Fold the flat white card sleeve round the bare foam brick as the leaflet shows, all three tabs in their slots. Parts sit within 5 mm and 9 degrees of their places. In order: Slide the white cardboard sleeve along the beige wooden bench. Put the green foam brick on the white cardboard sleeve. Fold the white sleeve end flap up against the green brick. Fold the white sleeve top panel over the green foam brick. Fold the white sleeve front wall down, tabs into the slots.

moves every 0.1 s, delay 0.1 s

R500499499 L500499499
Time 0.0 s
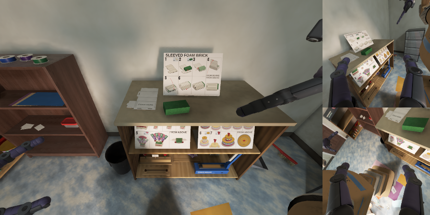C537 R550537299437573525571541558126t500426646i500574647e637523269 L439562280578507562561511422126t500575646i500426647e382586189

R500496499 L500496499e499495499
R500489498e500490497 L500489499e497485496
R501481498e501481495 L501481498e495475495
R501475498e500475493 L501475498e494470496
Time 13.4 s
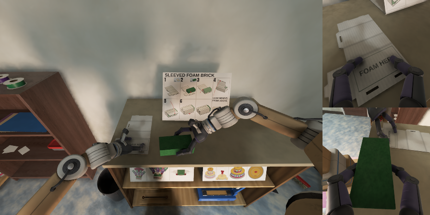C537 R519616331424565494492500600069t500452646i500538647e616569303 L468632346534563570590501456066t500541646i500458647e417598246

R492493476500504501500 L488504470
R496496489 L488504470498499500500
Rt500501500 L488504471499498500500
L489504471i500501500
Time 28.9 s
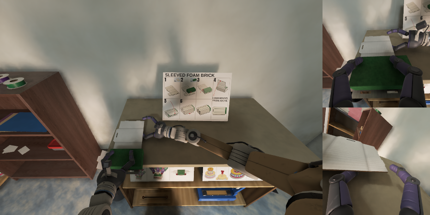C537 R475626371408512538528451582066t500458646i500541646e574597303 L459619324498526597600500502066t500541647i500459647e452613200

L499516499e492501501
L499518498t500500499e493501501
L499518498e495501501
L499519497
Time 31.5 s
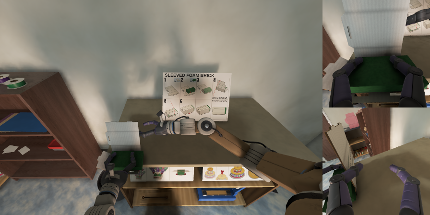C537 R477613353409533525534524591064t500460645i500541646e585596302 L459626325498524597600500502065t500541646i500459646e449614202

R499500468493500502500 Li500498501
R498503470494501501500t500497501
R497505473495501501500
R496507475496501501500 Li500498500
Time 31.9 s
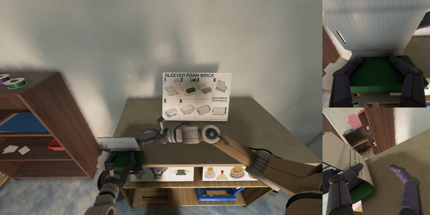C537 R477614341409534523534534588064t500460645i500541646e588599297 L459626325499524597600500502065t500541646i500459647e449614202

R496506479
R498501494t500497500
R500496510502499500500
R501494523503499499500
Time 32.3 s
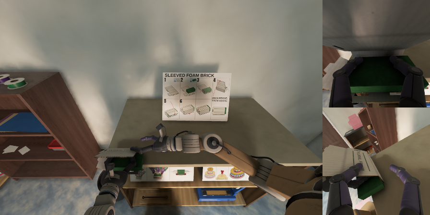C537 R477616334409534522535538586066t500458646i500541646e589602293 L459626325499524597600500501065t500541646i500459647e449614202

R502494528504499499500
R501495532505498499500
R500498533505498499500
R499502532506499498500t500501500 Lt500502500
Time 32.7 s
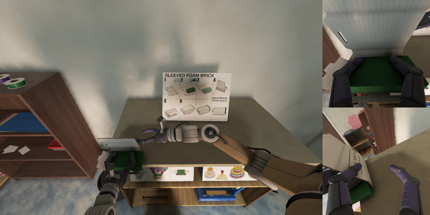C537 R477614345408534522533533588068t500457646i500541646e586598299 L459626325499524597600500502065t500541646i500459647e449614202

R498507529506499498500
R498511528506499499500
R499513526506499499500t500501500
R499513524506499498500
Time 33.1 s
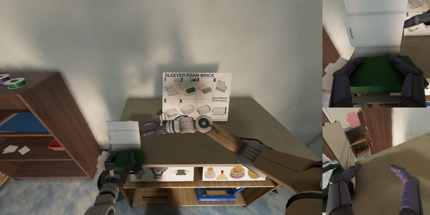C537 R477617358408533522531526591067t500457646i500541646e581594305 L459626325498524597600500502066t500542646i500459647e449614202

R499511520506500498500
R499506511
R500501503
R500499500500500500500 Li500497500
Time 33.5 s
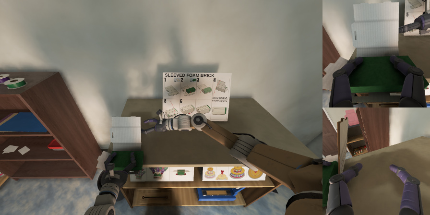C537 R476622367409533524531518593066t500458646i500541646e577592309 L459626325498524597600500502066t500542646i500459647e449613202

hold
hold
hold
L500502497
L500496496
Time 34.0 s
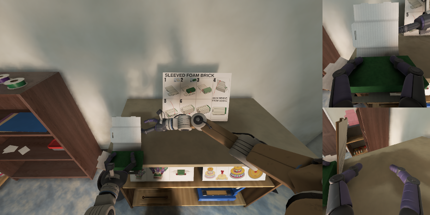C537 R477622367409533524531518593066t500458646i500541646e577592309 L459626325498524597600500502066t500542646i500459646e449613202

L500490496t500501501
L500486496
L500483492t500499500i500501500
L500483485i500502500
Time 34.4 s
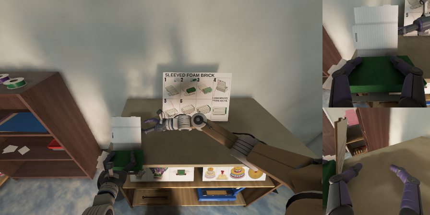C537 R477622367409533524531518593066t500458646i500541646e577592308 L459623324498526597600500502069t500543647i500457647e450613201

L502488474
L504492465499500500500
L505499462
L505506466499500500500
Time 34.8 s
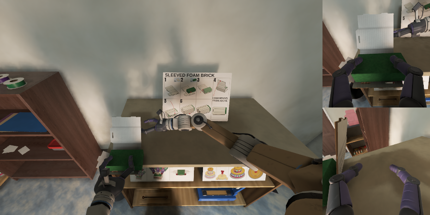C537 R477622367409533524531518593066t500458646i500541646e577592308 L460618314499527596600500502067t500542646i500458647e452612191

L504517478499500500500
L502525491498500500500
L500525499498500500500
L499519503498499500500
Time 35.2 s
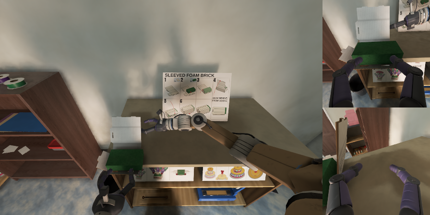C537 R477622367409533524531518593066t500458646i500541646e577592309 L462625305499529596600500501067t500542646i500459647e451610183

L500510505
R500499499 L500504508
R500499503 L500501510
R500498507 L500499512500501500500
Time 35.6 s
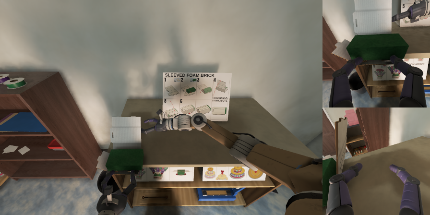C537 R477622367409533524531518593066t500458646i500541646e577592309 L462631307498531595600500502067t500542646i500459647e451610185

R499498512 L499499515
R499498516 L499499517
R500498518 L499499519e498504521
R501498518 L499498518
